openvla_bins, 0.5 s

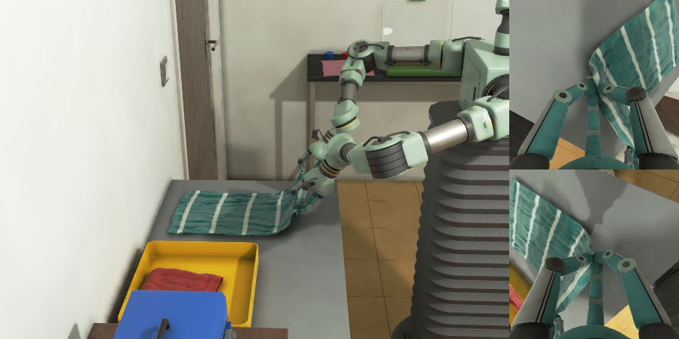R 170 24 2190, -48 74 46, 86 49 11, 2, tips 0 -11 145, 10 3 147, 0 5 146. L 139 119 2003, -49 74 46, -86 -49 -11, 1, tips 0 13 145, 7 -2 146, -2 -4 144. Base. Camera 1891, -2 -89 -45

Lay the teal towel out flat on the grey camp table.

147 148 137 126 130 127 68 128 128 128 128 128 128 128 128 128 146 148 137 127 131 127 59 128 128 128 128 128 128 128 128 128 128 128 128
